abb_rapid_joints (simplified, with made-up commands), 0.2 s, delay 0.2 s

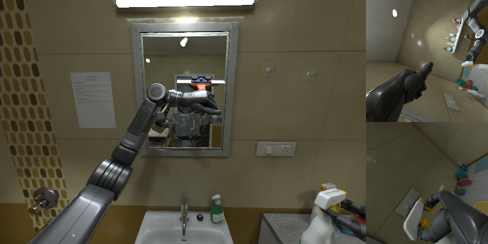R joints 111 80 -126 131 162 54 17, 504 -302 1229, 82 58 0, 58 -82 0, 56, tips 13 9 124, 23 79 126, 5 81 126, -10 43 56, -22 42 51. L joints 92 21 -29 66 102 -74 -61, 561 63 1476, 55 -57 -61, 24 81 -54, 0, tips 69 -93 79, 22 -44 73, 5 -39 68, -11 -39 69, -29 -48 78. Torso joints 395. Base. Head 18 11. Camera 81 27 1542, 93 31 -20, 32 -95 0
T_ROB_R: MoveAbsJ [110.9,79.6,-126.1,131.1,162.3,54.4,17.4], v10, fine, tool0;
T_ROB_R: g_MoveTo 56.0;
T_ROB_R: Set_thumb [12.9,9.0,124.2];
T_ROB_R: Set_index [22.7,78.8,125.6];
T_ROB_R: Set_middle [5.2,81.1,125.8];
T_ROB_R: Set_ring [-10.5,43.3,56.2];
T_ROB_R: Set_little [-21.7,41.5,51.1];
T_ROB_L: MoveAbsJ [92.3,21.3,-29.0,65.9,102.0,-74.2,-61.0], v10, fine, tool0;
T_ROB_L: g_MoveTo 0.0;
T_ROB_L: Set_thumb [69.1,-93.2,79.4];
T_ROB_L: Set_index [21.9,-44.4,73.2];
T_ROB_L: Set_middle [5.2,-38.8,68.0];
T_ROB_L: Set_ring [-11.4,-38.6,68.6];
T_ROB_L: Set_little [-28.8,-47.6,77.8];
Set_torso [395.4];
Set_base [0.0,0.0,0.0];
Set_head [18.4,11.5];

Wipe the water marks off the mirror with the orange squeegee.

T_ROB_R: MoveAbsJ [111.1,79.6,-125.9,131.1,163.0,54.3,17.2], v30, fine, tool0;
T_ROB_R: g_MoveTo 40.6;
T_ROB_R: Set_thumb [20.9,25.6,123.3];
T_ROB_R: Set_index [22.3,73.6,125.2];
T_ROB_R: Set_middle [5.0,72.2,123.8];
T_ROB_R: Set_ring [-10.7,43.5,56.0];
T_ROB_R: Set_little [-21.3,41.5,51.0];
T_ROB_L: MoveAbsJ [91.3,19.1,-28.9,59.0,101.4,-74.1,-68.1], v150, fine, tool0;
T_ROB_L: Set_thumb [64.5,-95.9,79.6];
T_ROB_L: Set_index [22.2,-45.0,69.1];
T_ROB_L: Set_middle [5.5,-40.5,62.7];
T_ROB_L: Set_ring [-11.5,-39.7,65.5];
T_ROB_L: Set_little [-28.9,-47.6,76.3];
